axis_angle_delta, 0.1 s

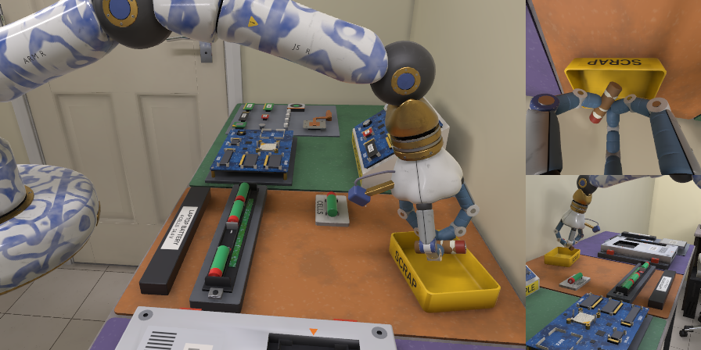R 710 -294 62, 30 -14 -94, 67 73 11, 9, tips 0 -26 132, 5 2 132, -5 3 131. Camera 339 -674 411, 25 86 -45, 96 -29 -2

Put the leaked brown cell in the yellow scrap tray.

position: 0.1 0.0 -0.3; rotation: -0.17 -0.52 -0.84 0.1; gripper: 1.9; thumb: 0.0 1.9 -1.3; index: -2.5 -1.4 -2.9; middle: 2.5 -1.4 -3.0
